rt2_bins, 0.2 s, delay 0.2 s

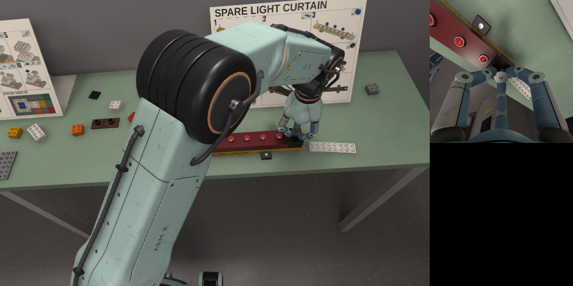R 398 -384 69, 0 0 -100, 19 -98 0, 20, tips 0 -18 146, 15 9 146, -15 9 147. Base. Camera -29 -196 722, 53 5 -85, -3 -100 -7

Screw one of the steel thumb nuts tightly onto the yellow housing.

0 129 128 128 127 128 43 246 128 127 128 129 129 129 126 128 130 128 128 128
